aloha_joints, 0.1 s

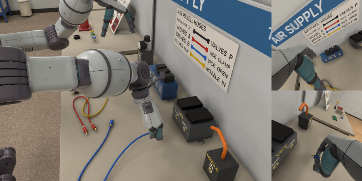R joints -19 137 37 90 91 -79 141, 825 -441 44, 19 13 -97, -17 -97 -17, 0, tips 24 42 133, 27 70 136, 8 56 78. L joints 118 11 -41 88 39 -115 45, 832 -13 312, 0 0 -100, -100 0 0, 119, tips 21 14 152, 30 -130 154, 6 -130 154. Torso joints 306. Base. Camera 515 -1000 678, 31 77 -56, 92 -38 -1
[2.055, 0.196, -0.717, 1.533, 0.686, -2.009, 0.781, 1.00, 0.021, 0.014, 0.152, 0.030, -0.130, 0.154, 0.006, -0.130, 0.154, -0.334, 2.390, 0.641, 1.574, 1.587, -1.375, 2.459, 0.00, 0.024, 0.042, 0.133, 0.027, 0.070, 0.136, 0.008, 0.056, 0.078, 0.306, 0.000, 0.000, 0.000]

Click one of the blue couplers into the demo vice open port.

[2.055, 0.196, -0.717, 1.532, 0.686, -2.009, 0.780, 1.00, 0.021, 0.014, 0.152, 0.030, -0.130, 0.154, 0.006, -0.130, 0.154, -0.336, 2.390, 0.641, 1.571, 1.588, -1.375, 2.457, 0.00, 0.025, 0.050, 0.130, 0.028, 0.061, 0.131, 0.008, 0.056, 0.078, 0.306, 0.000, 0.000, 0.000]
